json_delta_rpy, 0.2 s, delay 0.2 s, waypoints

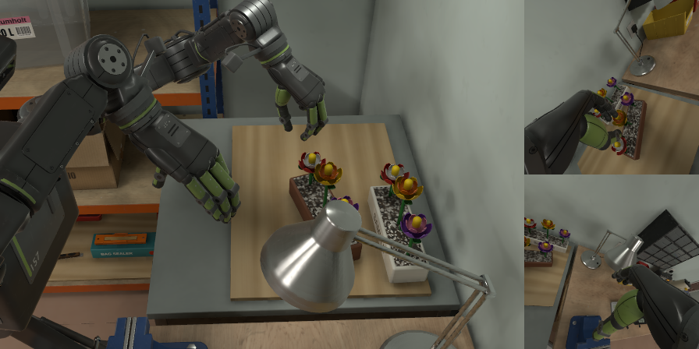R 401 -50 396, 0 0 -100, 97 -25 0, 96, tips 15 -12 123, 21 106 124, 4 106 125, -13 107 122, -28 104 102. L 527 243 282, 0 0 -100, -92 38 0, 22, tips 15 -28 125, 24 -65 125, 6 -66 125, -10 -40 65, -22 -39 60. Base. Camera 567 -610 998, -9 71 -70, 99 12 0

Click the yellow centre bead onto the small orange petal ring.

{"right": {"position": {"x": 0.2, "y": -0.5, "z": -0.9}}, "left": {"position": {"x": -6.0, "y": -0.7, "z": 4.0}, "rotation": {"roll": -0.1, "pitch": -0.2, "yaw": -0.2}, "grip": 0.33, "thumb": {"thumb_x": 0.1, "thumb_y": 4.5, "thumb_z": -0.3}, "index": {"index_x": 0.4, "index_y": -4.8, "index_z": 0.0}, "middle": {"middle_x": 0.0, "middle_y": -4.4, "middle_z": -0.3}, "ring": {"ring_x": 0.0, "ring_y": -0.1, "ring_z": 0.2}, "little": {"little_x": 0.2, "little_y": 0.0, "little_z": 0.1}}, "base": {"forward": 0.1, "left": -0.1, "turn_left": 0.0}}
